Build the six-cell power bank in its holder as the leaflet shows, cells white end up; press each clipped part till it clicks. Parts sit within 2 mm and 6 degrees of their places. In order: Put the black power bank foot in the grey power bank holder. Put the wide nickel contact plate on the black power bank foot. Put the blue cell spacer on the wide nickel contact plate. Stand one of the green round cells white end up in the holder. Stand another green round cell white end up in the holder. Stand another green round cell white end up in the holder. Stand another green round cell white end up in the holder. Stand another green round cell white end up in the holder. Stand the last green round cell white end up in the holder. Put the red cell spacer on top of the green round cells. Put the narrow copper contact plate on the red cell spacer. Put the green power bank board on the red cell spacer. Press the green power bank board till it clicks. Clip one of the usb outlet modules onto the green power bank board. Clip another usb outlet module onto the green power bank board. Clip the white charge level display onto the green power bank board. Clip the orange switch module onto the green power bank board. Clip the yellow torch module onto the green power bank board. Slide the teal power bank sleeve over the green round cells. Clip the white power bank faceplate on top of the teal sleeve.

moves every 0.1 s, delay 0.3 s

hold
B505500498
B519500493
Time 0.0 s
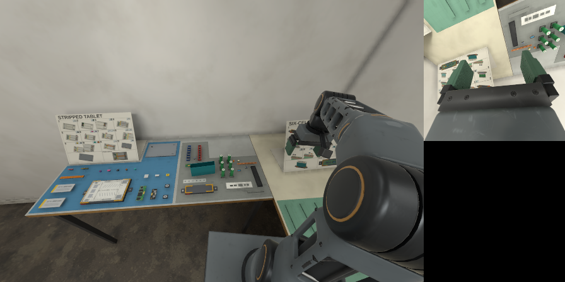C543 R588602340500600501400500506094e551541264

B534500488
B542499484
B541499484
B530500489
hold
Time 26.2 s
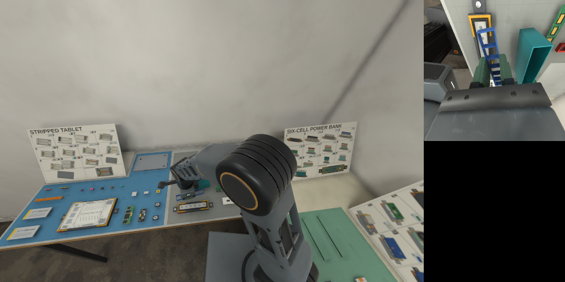C543 R478665321499600500481500598021e519551283

hold
hold
R500500500500500500500
hold
hold
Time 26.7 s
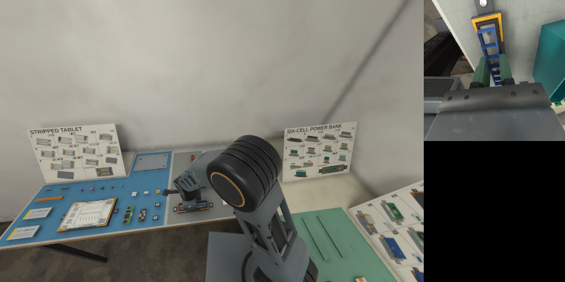C543 R479670318499600500487500599021e517553284

hold
R500502500
R500505501500501499500
R500507501
R500508500
hold
R500502500
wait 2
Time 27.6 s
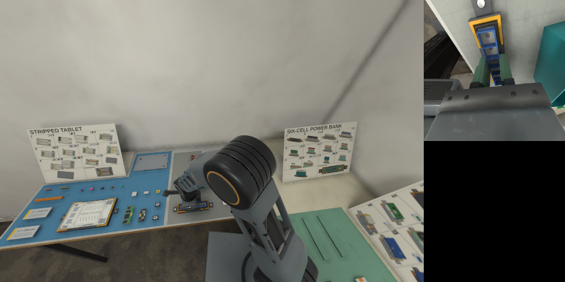C543 R479673319500600500488500599021e515554286

R500500500500500500510
hold
hold
hold
hold
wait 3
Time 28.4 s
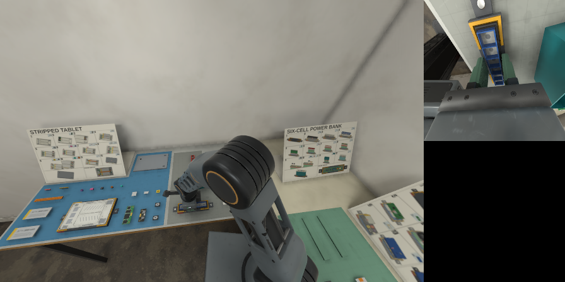C543 R479673319500600500488500599031e515554286

R500494500
R502487501
R509479506
R517475513
R526473520
R533475525
R537479528
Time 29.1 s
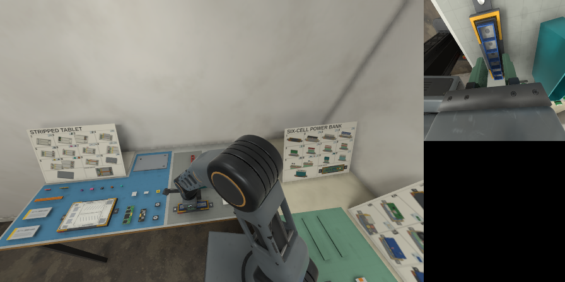C543 R482665321500600500488500599031e521550283

R539485530
R538495529
R535503526501499500500
R525507519
R514508511
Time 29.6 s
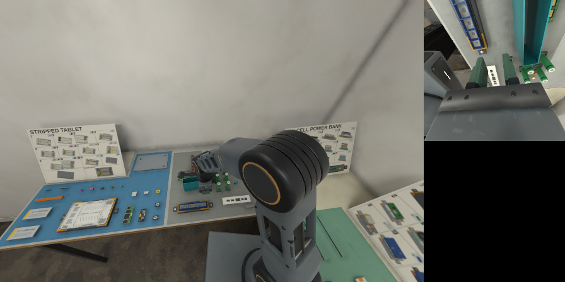C543 R499656334499600500488500599031e532547283

R506505505
hold
hold
hold
hold
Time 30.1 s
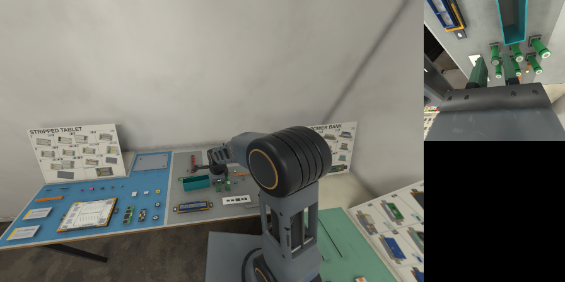C543 R509658341499600501487499599031e533549287

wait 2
R501502500
R502505500
R502508500
R501510500
R501512500
R501515500
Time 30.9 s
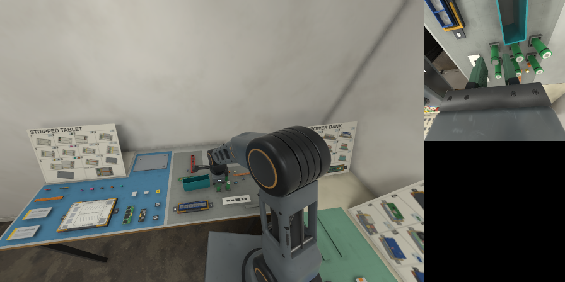C543 R509660341500600501487499599031e533549288

R500515500
R500515500
R500511500
R500507500
hold
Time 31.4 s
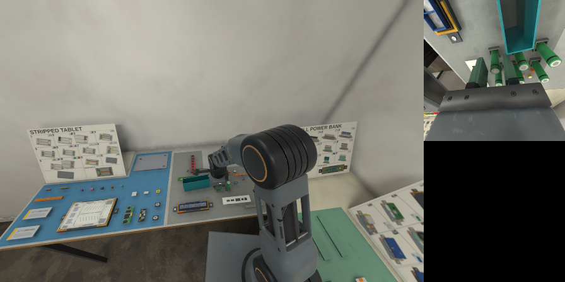C543 R509668341500600501487499599031e531552293

hold
R500500500500500500469
hold
hold
hold
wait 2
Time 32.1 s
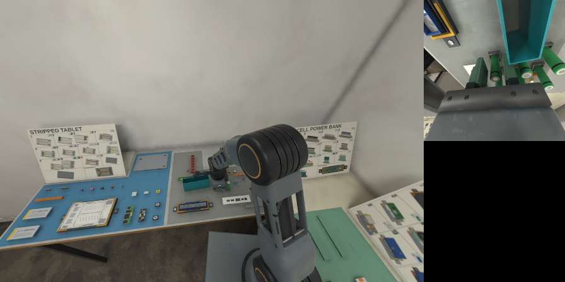C543 R509670341500600501487499599031e530553294

hold
hold
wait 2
R500493500
R499487499
R495482494
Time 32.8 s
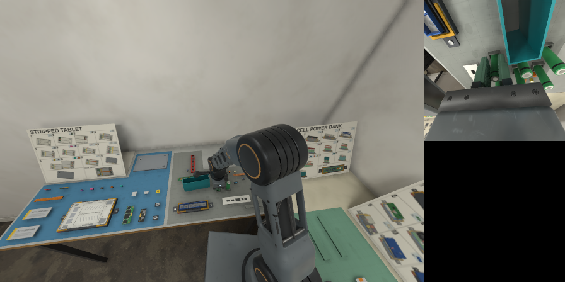C543 R509670341500600501487499599017e530553294

R489480487
R479482476
R472487467
R469494464
R472500466
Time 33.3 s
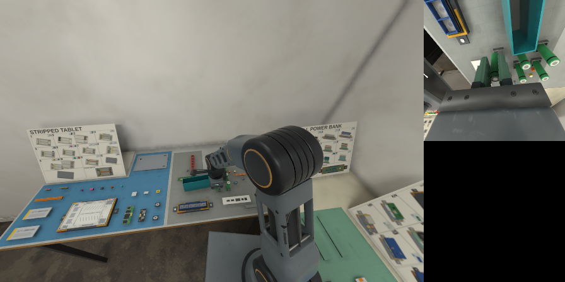C543 R504661336500600501487499599017e531548286

R479503474
R486503484
R494502493
hold
hold
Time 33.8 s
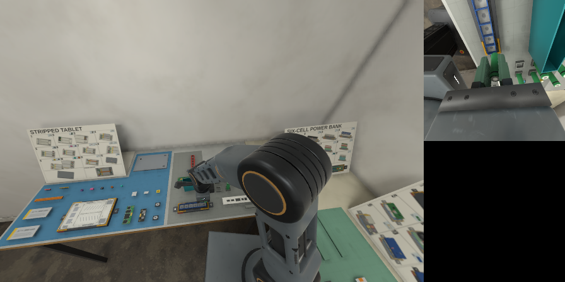C543 R492660320500600501487499599017e528547279

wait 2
R499503500
R499506500
R499506500
R500505500
R500505500
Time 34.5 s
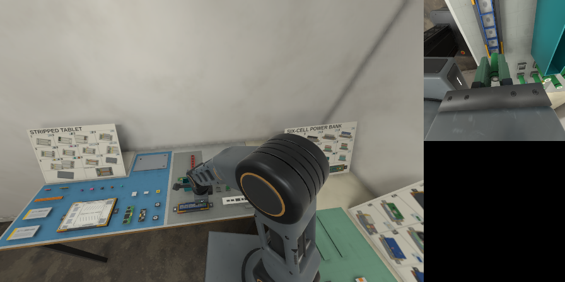C543 R491661320500600501487499599017e527547279

R501506500
R500506500
R500505500
hold
hold
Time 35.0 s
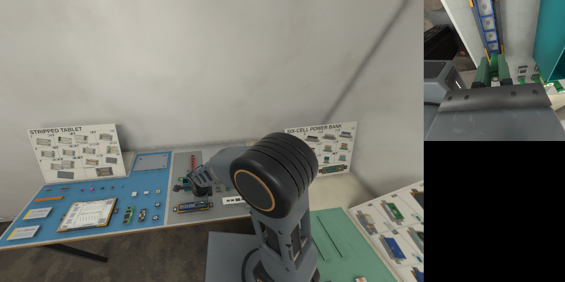C543 R491665320500600501487499599017e525548281

hold
R500500500500500500510
hold
hold
hold
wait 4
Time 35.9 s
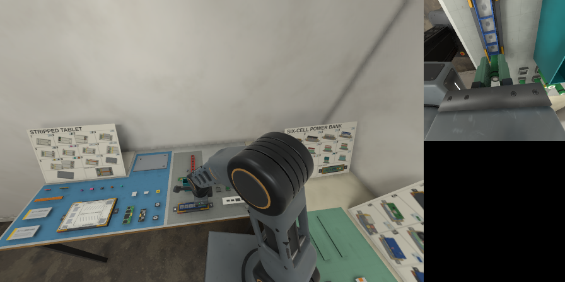C543 R491666320499600501487499599024e525548282

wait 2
R501495500
R501488500
R500480500
R500476502500500500503
R504478509
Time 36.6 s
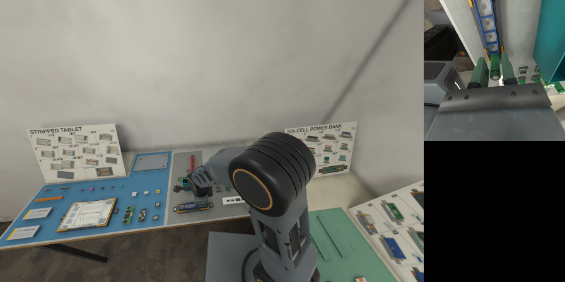C543 R491662320499600501487499599027e526548280

R509484518
R515491531
R519497540
R521502544
R521506544
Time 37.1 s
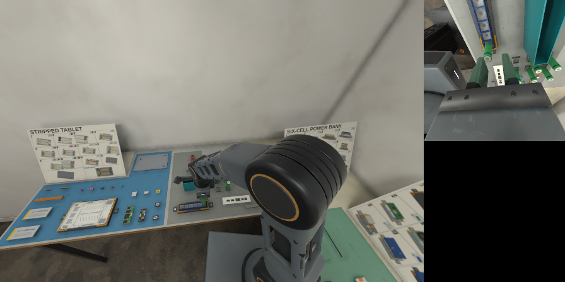C543 R495654328499600501487499599030e531546278

R520509541
R517511536
R512510525
R507507515
R503504507
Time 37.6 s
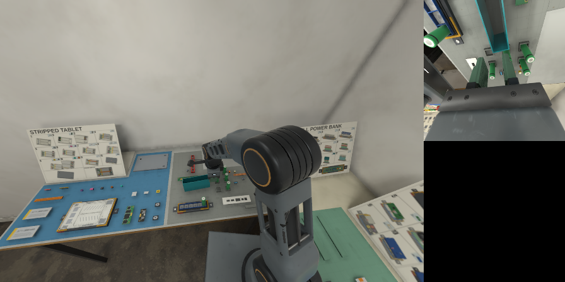C543 R506657351499600500487500599030e531551292

hold
hold
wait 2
R501502500
R502504501
R503507501
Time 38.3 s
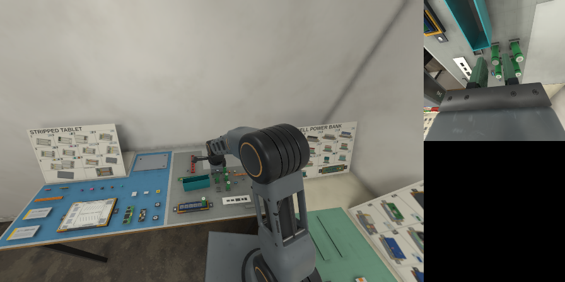C543 R507659354500600501487499599030e531553295

R502509501
R501513500
R500515500
R500516500
R500515500
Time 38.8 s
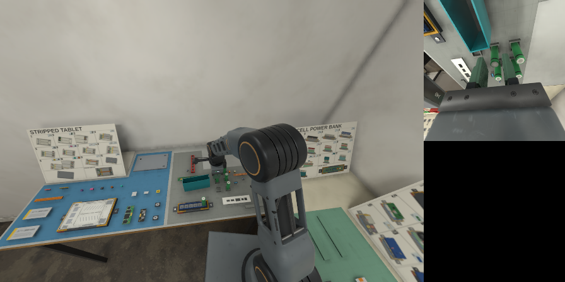C543 R508662354500600501487499599030e531555297

R500511500
R500506500
hold
hold
R500500500500500500470
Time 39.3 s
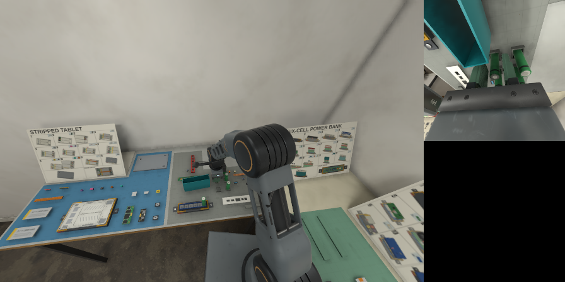C543 R508669354500600501487499599030e529557301

hold
hold
hold
hold
hold
hold
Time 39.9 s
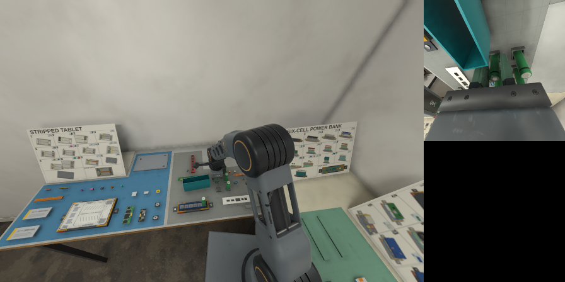C543 R508670354500600501487499599018e529557301

hold
R501493500
R500484500
R499469498
R497457495
R492450488
